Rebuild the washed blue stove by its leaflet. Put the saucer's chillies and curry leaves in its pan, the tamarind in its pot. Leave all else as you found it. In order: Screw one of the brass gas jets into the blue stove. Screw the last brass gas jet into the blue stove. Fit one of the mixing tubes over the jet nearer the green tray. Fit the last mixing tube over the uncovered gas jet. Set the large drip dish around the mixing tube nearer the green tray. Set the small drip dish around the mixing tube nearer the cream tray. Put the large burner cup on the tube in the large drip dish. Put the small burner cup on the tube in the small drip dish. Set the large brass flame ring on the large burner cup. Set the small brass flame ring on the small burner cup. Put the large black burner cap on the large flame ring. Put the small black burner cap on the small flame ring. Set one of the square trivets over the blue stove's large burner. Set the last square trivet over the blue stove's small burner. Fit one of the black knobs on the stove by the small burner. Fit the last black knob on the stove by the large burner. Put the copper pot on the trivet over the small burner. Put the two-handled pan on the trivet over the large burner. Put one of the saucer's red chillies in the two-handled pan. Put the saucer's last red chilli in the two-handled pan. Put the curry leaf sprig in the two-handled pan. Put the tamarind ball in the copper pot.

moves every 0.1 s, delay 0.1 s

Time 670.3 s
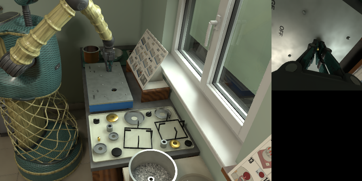C535 R463726645500600501596500527006e429580571

hold
hold
R499500500500477500516e512510484
R499500500500455500500e522519469
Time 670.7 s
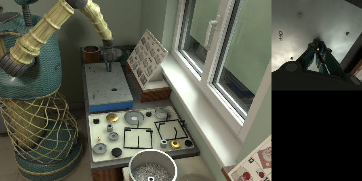C535 R463726645500600500596500528006e429580571

R500500500501446500500e526525465
R501500500500445499500e526527465
R500500501500446499500
R500500501500446500500e522528472
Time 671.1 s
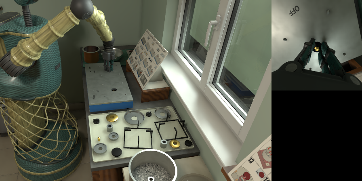C535 R463726645500600500548500588022e439589558

R500500500500445500500
R500500500500445499500e518529475
R500500500501446499500
R500500500500446500500e515528479
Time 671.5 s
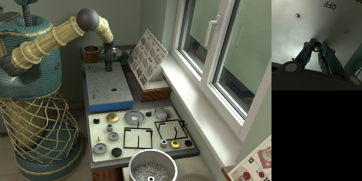C535 R463726645500600500469500595022e447601547

R500500499500446500500
R499501500500445500500e513526485
R500500500500445499500e512526485
R500500500500446499500
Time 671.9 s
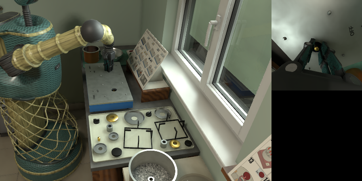C535 R463726645499600500410499544022e453612539

R500500501500446499500e508522489
R500500501501446500500
R500501499500447500500e507522490
R500500500500446499500e507521492
